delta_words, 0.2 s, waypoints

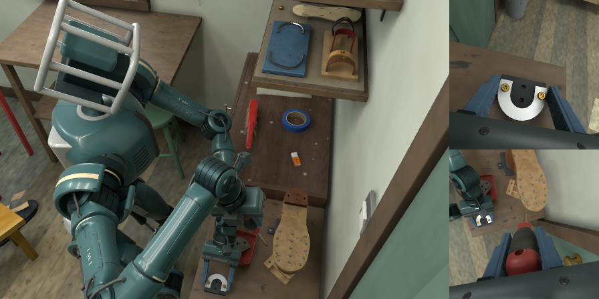R 57 762 452, 34 93 12, 93 -31 -20, 32. L -22 1161 470, -17 70 -69, -98 -2 22, 65. Base. Camera 1186, 0 76 65, 100 0 0

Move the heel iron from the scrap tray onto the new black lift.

R up 1 close 32 L left 1 down 2 close 9
